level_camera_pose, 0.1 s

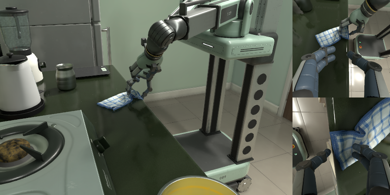R -45 459 1057, -37 92 -13, -86 -40 -32, 52, tips 0 -35 146, 12 35 147, -12 34 147. L -12 301 869, -23 74 63, 94 -1 35, 28, tips 0 23 145, 12 -22 146, -12 -22 146. Camera 462, 0 41 91, 100 0 0
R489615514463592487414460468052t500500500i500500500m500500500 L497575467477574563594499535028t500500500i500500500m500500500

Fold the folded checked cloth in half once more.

R490615515459590485416456469039t500504500i500489500m500495500
